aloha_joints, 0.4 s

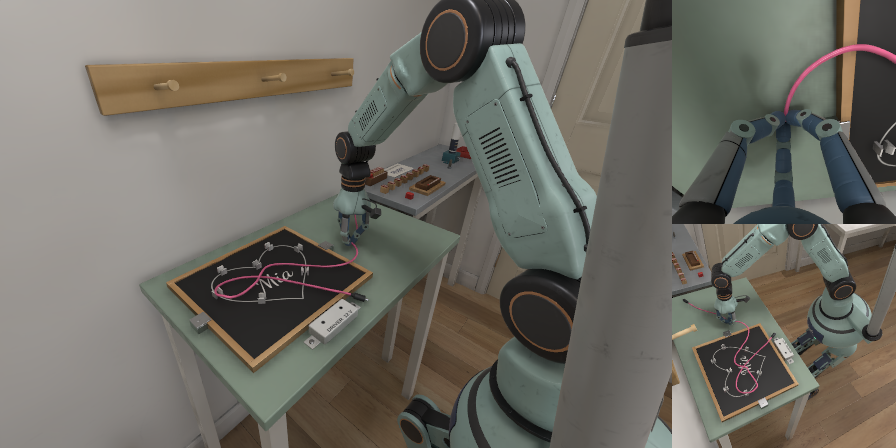R joints 17 20 105 5 45 -68, 435 -136 804, -2 0 -100, 68 74 -1, 1, tips 0 -6 148, 8 6 148, -8 4 147. Torso joints 128. Base. Camera -10 448 1271, 56 -66 -50, -75 -66 3
[0.297, 0.341, 1.829, 0.085, 0.791, -1.180, 0.01, 0.000, -0.006, 0.148, 0.008, 0.006, 0.148, -0.008, 0.004, 0.147, 0.128, 0.000, 0.000, 0.000]

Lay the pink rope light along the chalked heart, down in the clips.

[0.298, 0.315, 1.816, 0.081, 0.828, -1.176, 0.26, 0.000, 0.022, 0.128, -0.026, -0.015, 0.118, 0.025, -0.014, 0.119, 0.129, 0.000, 0.000, 0.000]
